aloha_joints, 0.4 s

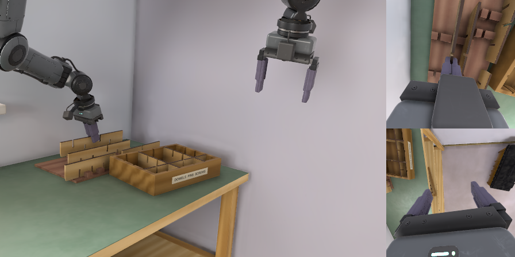R joints 79 22 -88 89 -74 -11 -60, 520 -38 336, 12 19 -97, 56 -82 -9, 94. L joints -12 19 46 73 -44 -50 24, 300 625 71, 29 14 -95, 42 -91 0, 5. Torso joints 757. Base. Camera -81 -644 420, 52 83 -22, 86 -51 8
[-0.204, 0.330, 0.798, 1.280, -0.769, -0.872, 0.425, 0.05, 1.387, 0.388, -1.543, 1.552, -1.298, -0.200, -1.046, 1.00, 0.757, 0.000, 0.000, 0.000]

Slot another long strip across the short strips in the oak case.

[-0.185, 0.295, 0.865, 1.431, -0.939, -0.998, 0.545, 0.00, 1.387, 0.389, -1.543, 1.552, -1.298, -0.200, -1.046, 1.00, 0.757, 0.000, 0.000, 0.000]
